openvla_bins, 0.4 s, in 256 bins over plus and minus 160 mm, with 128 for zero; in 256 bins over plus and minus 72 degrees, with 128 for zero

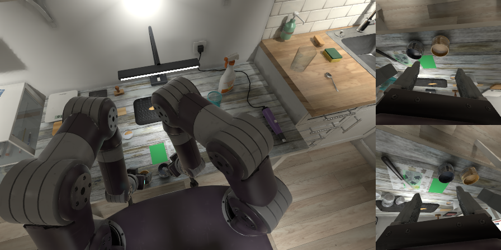R -62 166 829, -35 16 92, -72 58 -38, 79. L -203 210 803, 2 4 100, -100 -3 2, 81. Camera 920, 0 -54 -84

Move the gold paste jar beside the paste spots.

128 134 137 128 128 128 214 128 134 137 128 128 128 220
